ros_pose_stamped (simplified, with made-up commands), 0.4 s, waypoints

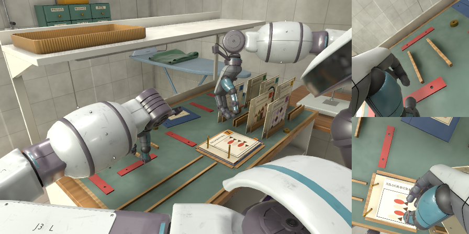R 661 -141 137, -77 8 -64, 64 12 -76, 21, tips 22 47 153, 30 90 155, 6 88 155. L 670 233 39, 2 1 -100, -94 -34 -2, 15, tips 24 -33 133, 26 -82 135, 9 -55 92. Base. Camera -23 404 519, 82 -37 -43, -42 -91 -2
right_pose: {position: {x: 0.6611, y: -0.1414, z: 0.1368}, orientation: {x: -0.613, y: -0.665, z: 0.253, w: 0.342}}
right_gripper: {position: 0.0209}
right_thumb: {thumb_x: 0.0217, thumb_y: 0.0474, thumb_z: 0.1530}
right_index: {index_x: 0.0299, index_y: 0.0895, index_z: 0.1546}
right_middle: {middle_x: 0.0059, middle_y: 0.0880, middle_z: 0.1546}
left_pose: {position: {x: 0.6696, y: 0.2331, z: 0.0392}, orientation: {x: -0.817, y: 0.576, z: -0.002, w: 0.010}}
left_gripper: {position: 0.0151}
left_thumb: {thumb_x: 0.0240, thumb_y: -0.0327, thumb_z: 0.1330}
left_index: {index_x: 0.0257, index_y: -0.0819, index_z: 0.1348}
left_middle: {middle_x: 0.0085, middle_y: -0.0545, middle_z: 0.0925}
base: {forward: 0.0000, left: 0.0000, turn_left: 0.000}

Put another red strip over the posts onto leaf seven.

right_pose: {position: {x: 0.6894, y: -0.1988, z: 0.2068}, orientation: {x: -0.617, y: -0.716, z: 0.171, w: 0.278}}
right_gripper: {position: 0.0205}
right_thumb: {thumb_x: 0.0216, thumb_y: 0.0476, thumb_z: 0.1530}
right_index: {index_x: 0.0299, index_y: 0.0898, index_z: 0.1546}
right_middle: {middle_x: 0.0059, middle_y: 0.0886, middle_z: 0.1545}
left_pose: {position: {x: 0.6696, y: 0.2331, z: 0.0352}, orientation: {x: -0.817, y: 0.576, z: -0.001, w: 0.009}}
left_gripper: {position: 0.0146}
left_thumb: {thumb_x: 0.0240, thumb_y: -0.0329, thumb_z: 0.1324}
left_index: {index_x: 0.0260, index_y: -0.0821, index_z: 0.1356}
left_middle: {middle_x: 0.0086, middle_y: -0.0545, middle_z: 0.0923}
base: {forward: 0.0004, left: 0.0000, turn_left: 0.000}
